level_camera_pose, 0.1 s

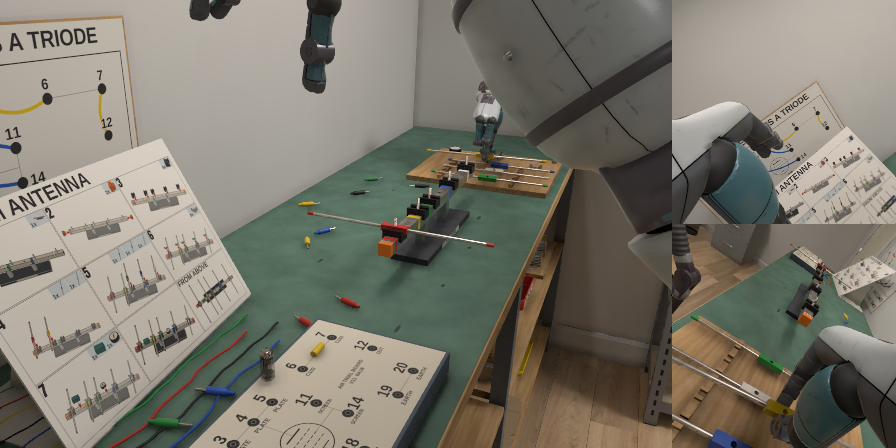R 414 427 1628, -2 100 -5, -45 -6 -89, 0, tips 21 43 153, 24 73 154, 9 55 83. L -71 45 607, -34 91 25, 72 42 -54, 119, tips 21 14 152, 30 -130 154, 6 -130 154. Base. Camera 498, 0 37 93, 100 0 0
R603607657498600495455494411000t500500500i500500500m500500500 L482511402466591525572542446119t500500500i500500500m500500500 B500500500

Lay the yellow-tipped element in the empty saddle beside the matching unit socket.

R599599648497600495455494411000t501511497i501491497m500500497
